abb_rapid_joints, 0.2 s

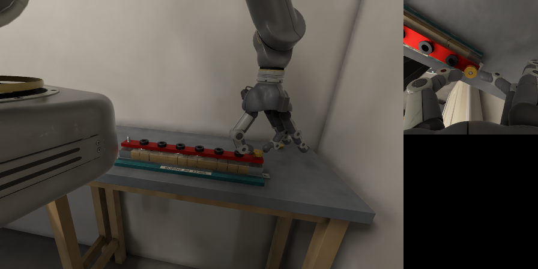R joints 5 31 -25 119 12 40 -11, 479 -205 73, 0 0 -100, 71 -70 0, 32, tips 0 -29 158, 30 122 160, 0 26 160, -30 123 158. Torso joints 816. Base. Camera 15 -262 268, 85 41 -33, 45 -89 5
MoveAbsJ [4.6,31.4,-24.8,118.7,12.4,39.7,-10.7], vmax, fine, tool0;
g_MoveTo 31.6;
Set_thumb [0.0,-28.8,158.0];
Set_index [30.3,121.6,159.7];
Set_middle [0.0,26.1,159.8];
Set_ring [-30.3,123.3,158.3];
Set_torso [816.2];
Set_base [0.0,0.0,0.0];

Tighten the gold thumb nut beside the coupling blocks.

MoveAbsJ [10.7,30.2,-17.7,118.7,6.0,38.7,-31.1], vmax, fine, tool0;
g_MoveTo 31.8;
Set_thumb [0.0,-29.1,158.1];
Set_index [30.3,126.1,155.7];
Set_middle [0.0,26.2,159.7];
Set_ring [-30.3,124.9,156.7];
